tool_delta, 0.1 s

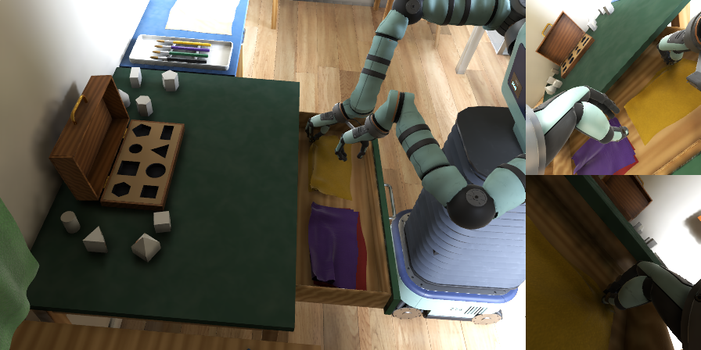R 206 999 1011, -21 98 1, -98 -21 6, 0, tips 13 32 105, 18 40 105, 3 38 106. L 285 866 817, 14 99 -1, 99 -14 -6, 26, tips 13 -20 104, 18 -59 105, 4 -59 105. Base. Camera 1728, 4 76 65, 100 -5 0

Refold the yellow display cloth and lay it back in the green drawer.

R501500501t507542471i496473482m501484490 Lt499501500i500500500 B500500500
